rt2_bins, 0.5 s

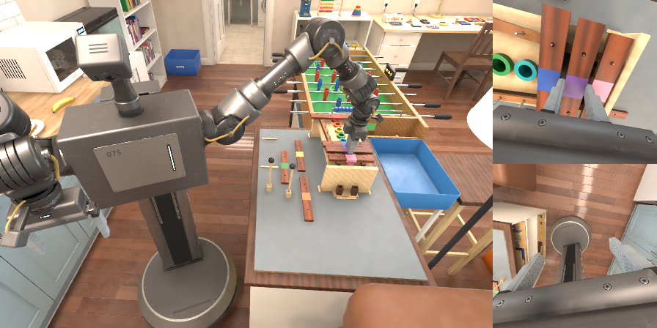R 359 -146 381, 0 0 -100, 0 -100 0, 110. L 90 771 180, 0 -1 -100, 92 -38 0, 33. Base. Camera 764 92 866, -70 24 -67, 33 95 0

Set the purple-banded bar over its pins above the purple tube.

0 128 128 128 128 128 128 0 128 127 127 130 128 128 144 128 128 128
